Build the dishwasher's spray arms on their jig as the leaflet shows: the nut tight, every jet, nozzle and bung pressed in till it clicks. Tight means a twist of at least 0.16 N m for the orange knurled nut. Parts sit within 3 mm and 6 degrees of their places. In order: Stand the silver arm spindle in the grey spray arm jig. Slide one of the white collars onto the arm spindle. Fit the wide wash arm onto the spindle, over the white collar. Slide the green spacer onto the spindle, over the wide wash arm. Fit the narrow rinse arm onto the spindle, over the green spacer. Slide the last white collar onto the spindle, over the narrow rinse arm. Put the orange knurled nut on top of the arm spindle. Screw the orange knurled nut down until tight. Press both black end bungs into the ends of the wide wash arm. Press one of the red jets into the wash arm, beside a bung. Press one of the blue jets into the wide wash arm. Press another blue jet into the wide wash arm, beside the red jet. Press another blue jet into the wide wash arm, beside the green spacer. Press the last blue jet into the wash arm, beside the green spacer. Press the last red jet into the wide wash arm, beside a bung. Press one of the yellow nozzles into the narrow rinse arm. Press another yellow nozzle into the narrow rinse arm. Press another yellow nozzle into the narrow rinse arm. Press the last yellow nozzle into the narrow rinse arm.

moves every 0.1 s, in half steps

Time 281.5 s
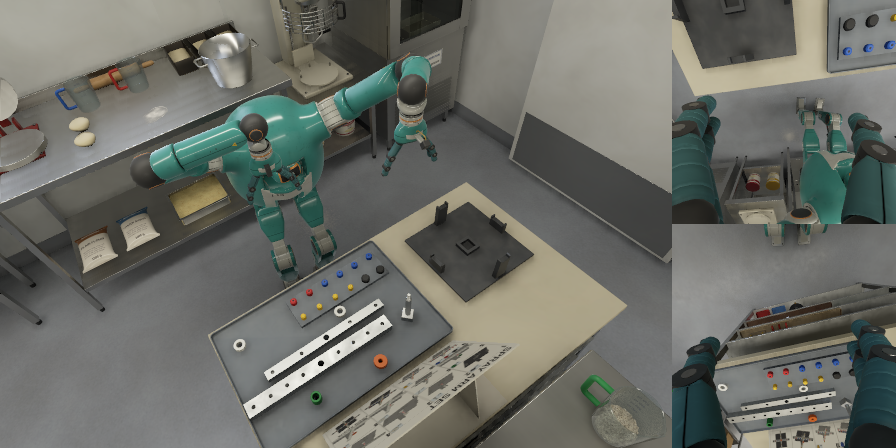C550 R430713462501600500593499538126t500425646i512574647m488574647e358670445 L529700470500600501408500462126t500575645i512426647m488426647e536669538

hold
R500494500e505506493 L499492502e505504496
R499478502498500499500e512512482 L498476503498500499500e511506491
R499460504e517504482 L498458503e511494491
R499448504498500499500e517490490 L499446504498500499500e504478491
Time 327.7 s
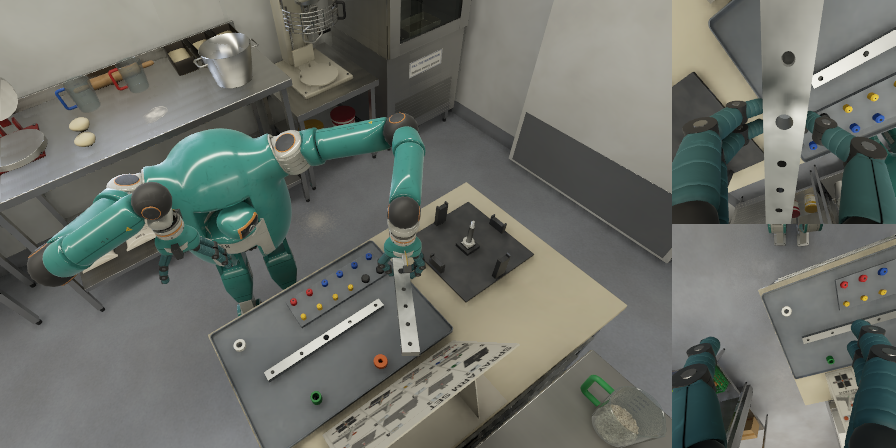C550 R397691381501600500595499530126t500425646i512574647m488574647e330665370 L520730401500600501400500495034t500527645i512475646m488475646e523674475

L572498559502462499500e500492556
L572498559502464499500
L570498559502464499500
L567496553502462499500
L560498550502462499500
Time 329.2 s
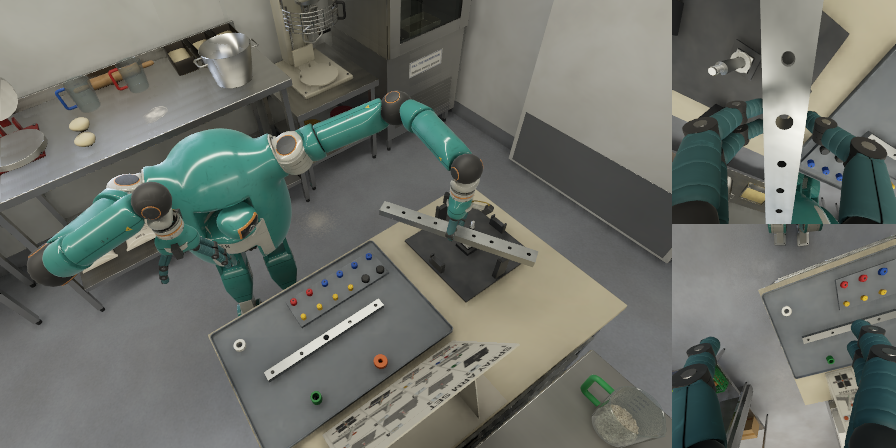C550 R397691381501600500595499530126t500425646i512574647m488574647e330665370 L558730432499600503457502410034t500527645i512475646m488475646e522672496

L519498517499464498500
L519498517499462498500
L519498517500462500500
L519498517500464500500
L519498517502464499500
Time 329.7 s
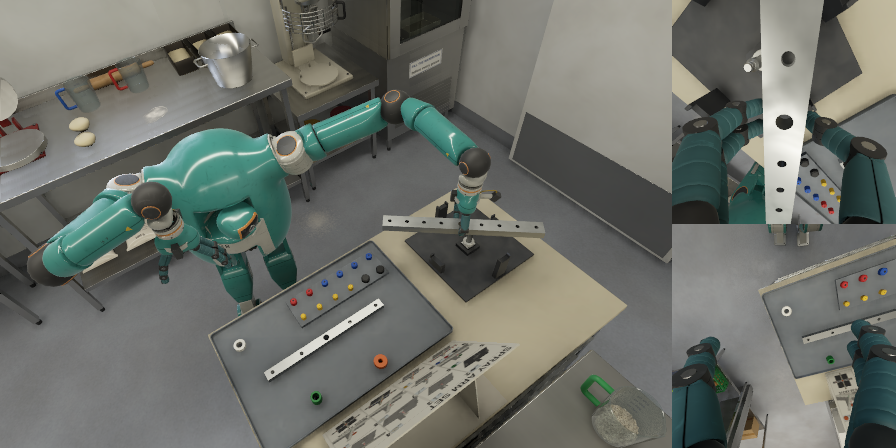C550 R398691381501600500595499530126t500425646i512574647m488574647e330665370 L563730437499600502492502400034t500527645i512475646m488475646e521672497

L519498517502462499500
L519498517500462500500
L519498517499464498500
L520496518501464497500
L520496518502462499500
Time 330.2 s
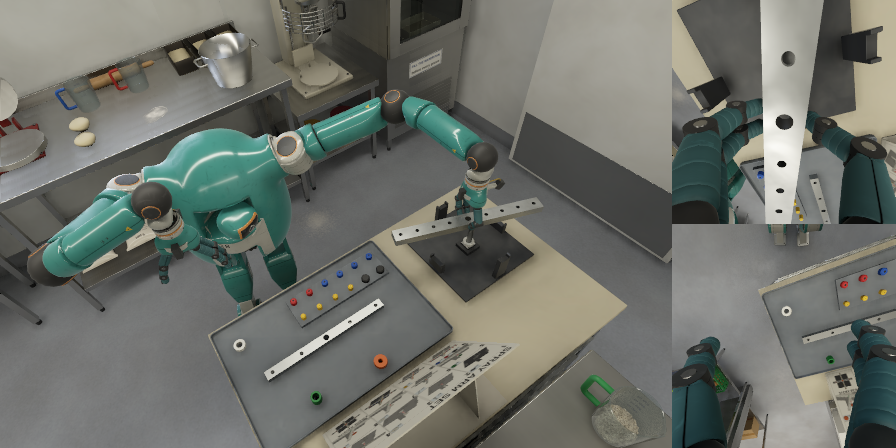C550 R398691381501600500595499530126t500425646i512574647m488574647e330665370 L569730442499600502527503404034t500527645i512475646m488475646e521672497

L521498516500462500500
L518500515500466500500
L515500514502472499500
L511502510502478499500
L505500504
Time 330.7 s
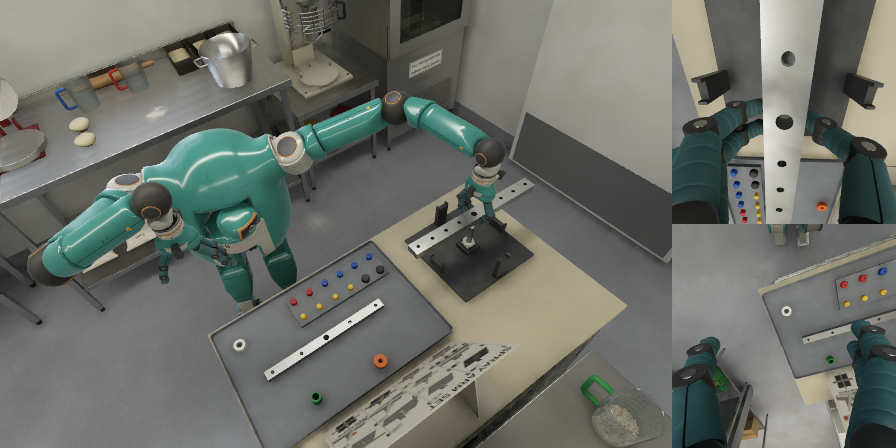C550 R398691381501600500595499530126t500425646i512574647m488574647e330665370 L573731446499600503554503416034t500527645i512475646m488475646e522672497

L501498502499498498500
hold
L500498500500500500500
hold
hold
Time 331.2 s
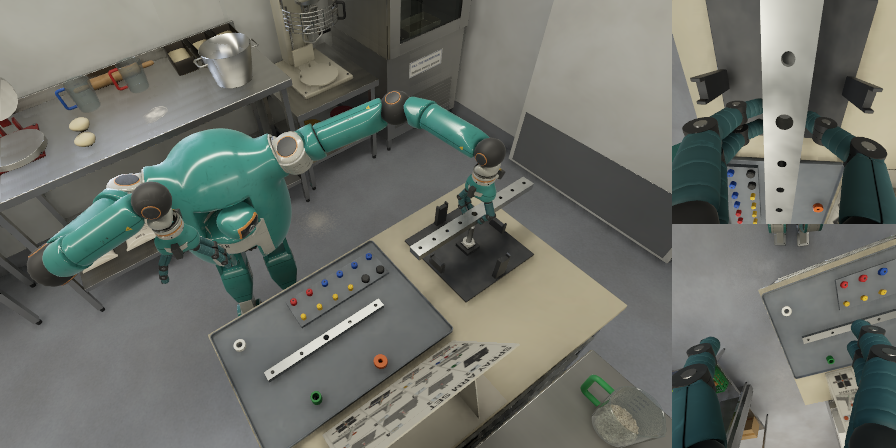C550 R397691381501600500595499530126t500425646i512574647m488574647e330665370 L574731446499600503555503417034t500527645i512475646m488475646e522672497

L500508500t500479493
L502520499503500501500
L502530499
L500536500
L500538500
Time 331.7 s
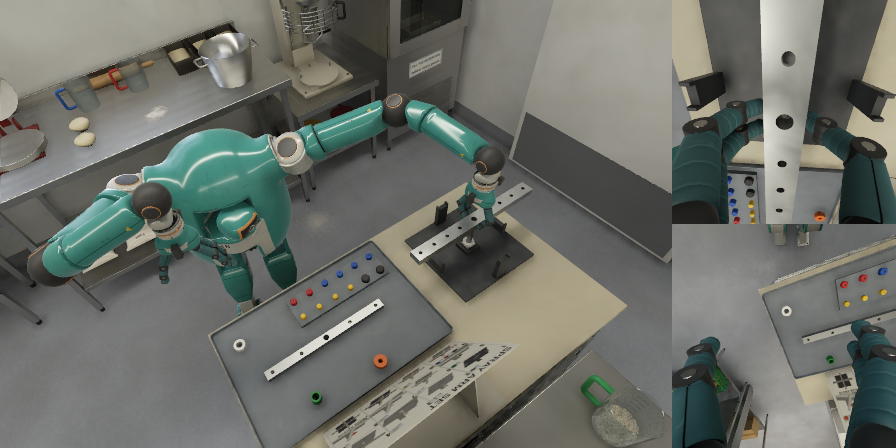C550 R398691381501600500595499530126t500425646i512574647m488574647e330665370 L574738445499600504555504417034t500527645i512475646m488476646e522674496

L498538501
L498546501i500517494
L500554500
L499550498
L500540500
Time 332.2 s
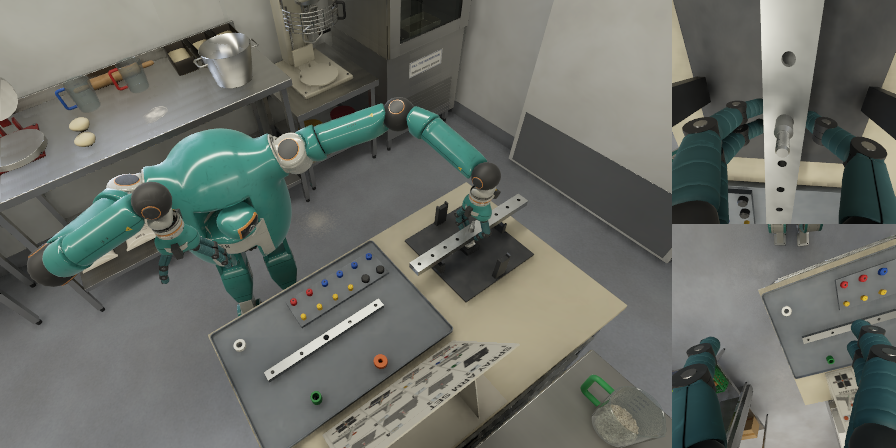C550 R398691381501600500595499530126t500425646i512574647m488574647e330665370 L574751445499600504555504417034t500527645i512476646m488476646e523677494

L500520500
L500504500
hold
hold
L500504500
